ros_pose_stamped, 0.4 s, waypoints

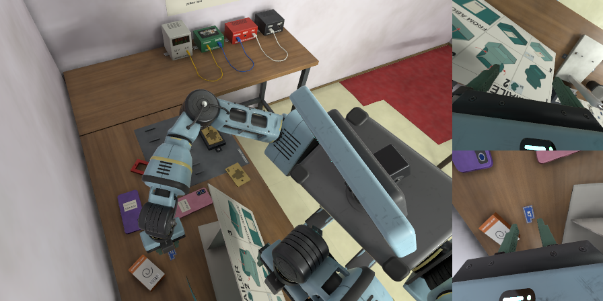R 575 -270 64, -1 -1 -100, -98 18 0, 40. L 431 23 267, 0 0 -100, 0 100 0, 110. Base. Camera 639 82 984, -37 -47 -80, -81 59 2
right_pose: {position: {x: 0.5749, y: -0.2701, z: 0.0640}, orientation: {x: 0.641, y: -0.767, z: 0.000, w: 0.004}}
right_gripper: {position: 0.0396}
left_pose: {position: {x: 0.4313, y: 0.0227, z: 0.2674}, orientation: {x: 0.000, y: 1.000, z: -0.001, w: 0.000}}
left_gripper: {position: 0.1100}
base: {forward: 0.0000, left: 0.0000, turn_left: 0.000}

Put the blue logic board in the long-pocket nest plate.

right_pose: {position: {x: 0.5695, y: -0.2708, z: 0.0092}, orientation: {x: 0.642, y: -0.767, z: 0.000, w: 0.004}}
left_pose: {position: {x: 0.4313, y: 0.0227, z: 0.2673}, orientation: {x: 0.000, y: 1.000, z: -0.001, w: 0.000}}
